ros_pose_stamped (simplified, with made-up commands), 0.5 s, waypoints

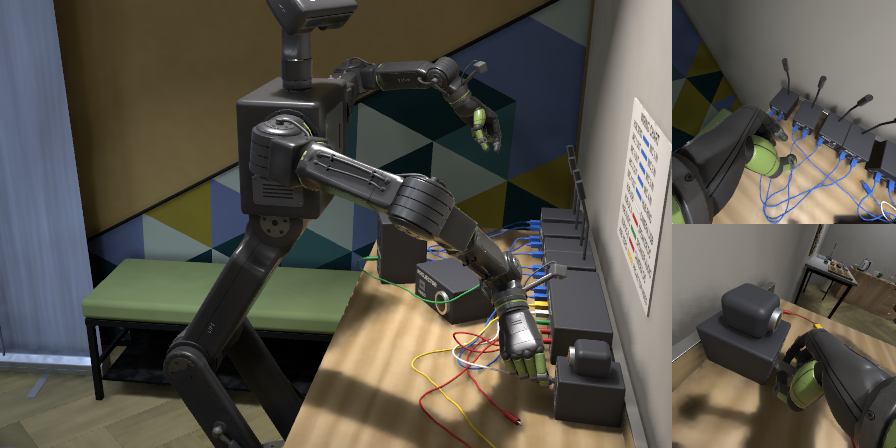R 554 -287 32, 37 -10 -92, 4 -99 12, 4, tips 19 34 107, 18 61 109, 7 46 62, -11 43 55, -22 42 51. L 418 390 292, 29 -47 -83, -60 -77 23, 13, tips 15 -27 124, 15 -67 125, 7 -43 74, -10 -40 66, -21 -39 60. Base. Camera 454 -1557 794, -21 91 -35, 98 22 0
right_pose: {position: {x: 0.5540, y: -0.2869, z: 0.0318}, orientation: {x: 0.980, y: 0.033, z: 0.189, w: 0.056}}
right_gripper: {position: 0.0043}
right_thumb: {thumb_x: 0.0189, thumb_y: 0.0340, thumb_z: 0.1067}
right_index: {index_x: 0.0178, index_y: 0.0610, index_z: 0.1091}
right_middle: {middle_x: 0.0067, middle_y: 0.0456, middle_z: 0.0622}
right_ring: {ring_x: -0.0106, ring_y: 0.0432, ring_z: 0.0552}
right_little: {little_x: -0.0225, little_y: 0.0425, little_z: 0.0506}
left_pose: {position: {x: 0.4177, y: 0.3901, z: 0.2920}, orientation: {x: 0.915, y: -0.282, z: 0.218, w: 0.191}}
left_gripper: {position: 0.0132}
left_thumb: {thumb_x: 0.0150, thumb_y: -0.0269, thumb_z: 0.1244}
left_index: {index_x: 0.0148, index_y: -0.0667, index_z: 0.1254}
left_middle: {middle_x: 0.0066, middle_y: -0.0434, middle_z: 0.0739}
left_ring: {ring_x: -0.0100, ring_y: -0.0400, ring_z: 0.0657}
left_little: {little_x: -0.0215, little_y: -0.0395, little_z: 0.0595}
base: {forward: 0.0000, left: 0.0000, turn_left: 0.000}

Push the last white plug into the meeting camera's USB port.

right_pose: {position: {x: 0.5580, y: -0.2890, z: 0.0320}, orientation: {x: 0.978, y: 0.037, z: 0.190, w: 0.075}}
right_gripper: {position: 0.0000}
right_thumb: {thumb_x: 0.0230, thumb_y: 0.0612, thumb_z: 0.0864}
right_index: {index_x: 0.0261, index_y: 0.0303, index_z: 0.0834}
right_middle: {middle_x: 0.0067, middle_y: 0.0455, middle_z: 0.0618}
right_ring: {ring_x: -0.0105, ring_y: 0.0437, ring_z: 0.0548}
right_little: {little_x: -0.0221, little_y: 0.0424, little_z: 0.0509}
left_pose: {position: {x: 0.4181, y: 0.3902, z: 0.2918}, orientation: {x: 0.915, y: -0.281, z: 0.218, w: 0.191}}
left_gripper: {position: 0.0130}
left_thumb: {thumb_x: 0.0151, thumb_y: -0.0262, thumb_z: 0.1242}
left_index: {index_x: 0.0144, index_y: -0.0668, index_z: 0.1254}
left_middle: {middle_x: 0.0065, middle_y: -0.0436, middle_z: 0.0739}
left_little: {little_x: -0.0213, little_y: -0.0395, little_z: 0.0596}
